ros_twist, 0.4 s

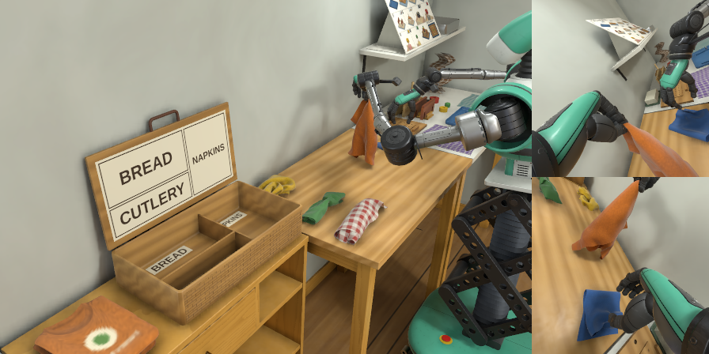R 508 -242 934, 2 2 -100, 81 58 3, 45, tips 15 17 124, 21 77 126, 4 77 125, -12 78 122, -28 79 109. L 587 -54 1078, 23 -41 -88, -44 77 -47, 0, tips 13 -41 125, 21 -51 126, 5 -50 125, -13 -47 121, -28 -49 109. Base. Camera -218 1688 1712, 53 -71 -46, -80 -59 0

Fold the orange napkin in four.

right_twist: {linear: {x: 0.000, y: 0.006, z: -0.001}, angular: {x: 0.00, y: 0.00, z: 0.09}}
right_gripper: {position: 0.045}
right_thumb: {thumb_x: 0.000, thumb_y: 0.000, thumb_z: 0.000}
right_index: {index_x: 0.000, index_y: 0.000, index_z: 0.000}
right_middle: {middle_x: 0.000, middle_y: 0.000, middle_z: 0.000}
right_ring: {ring_x: 0.000, ring_y: 0.000, ring_z: 0.000}
right_little: {little_x: 0.000, little_y: 0.000, little_z: 0.000}
left_twist: {linear: {x: 0.001, y: 0.110, z: -0.107}, angular: {x: 0.05, y: 0.02, z: -0.04}}
left_gripper: {position: 0.000}
left_thumb: {thumb_x: 0.000, thumb_y: 0.000, thumb_z: 0.000}
left_index: {index_x: 0.000, index_y: 0.000, index_z: 0.000}
left_middle: {middle_x: 0.000, middle_y: 0.000, middle_z: 0.000}
left_ring: {ring_x: 0.000, ring_y: 0.000, ring_z: 0.000}
left_little: {little_x: 0.000, little_y: 0.000, little_z: 0.000}
cmd_vel: {linear: {x: 0.000, y: 0.000}, angular: {z: 0.000}}
